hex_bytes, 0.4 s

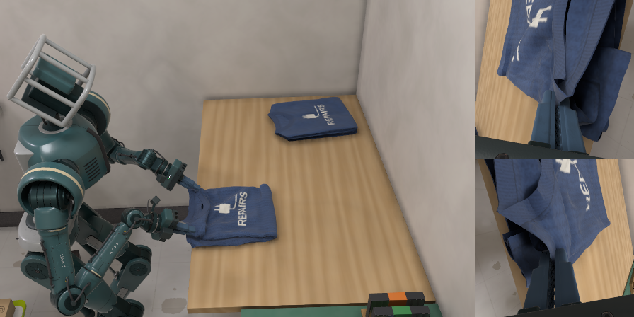R -199 1233 1255, 83 51 22, 53 -85 -1, 4. L -196 1235 1478, 83 52 -20, -53 85 0, 3. Base. Camera 2079, -2 60 80, 100 3 0

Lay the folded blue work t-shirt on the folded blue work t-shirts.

8027A079059B7FD790F658358A1727A6F7FF884F75800800800
